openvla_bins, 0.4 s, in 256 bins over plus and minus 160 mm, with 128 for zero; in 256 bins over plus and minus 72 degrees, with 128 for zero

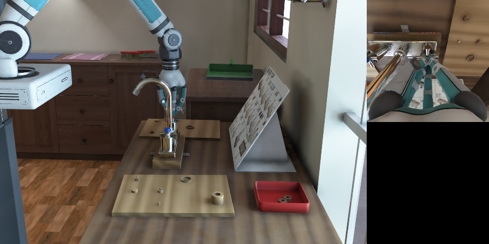R -42 -41 1520, 1 95 30, 84 -17 51, 3, tips 0 -9 149, 9 -3 152, 6 8 150, -6 8 148, -9 -3 151. Base. Camera 1352, 0 -95 -30

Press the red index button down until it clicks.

129 117 125 128 128 128 0 128 120 130 137 125 131 134 135 131 123 135 131 119 125 131 128 128 128
